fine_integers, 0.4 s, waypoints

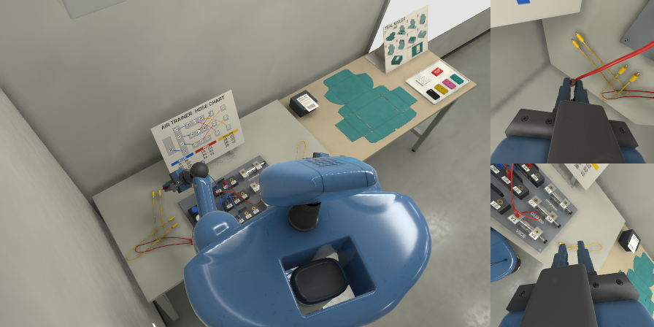R 434 -279 255, 60 30 -74, 79 -37 50, 22. L 555 331 161, 25 66 -71, -84 -22 -50, 12. Base. Camera -262 286 1586, 49 -20 -85, -32 -95 4
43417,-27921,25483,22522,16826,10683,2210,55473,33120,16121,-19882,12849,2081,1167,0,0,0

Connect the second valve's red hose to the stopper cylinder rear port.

43391,-27926,25497,22518,16824,10688,2210,56643,29962,23334,-21685,8192,-2152,0,-7,2,0
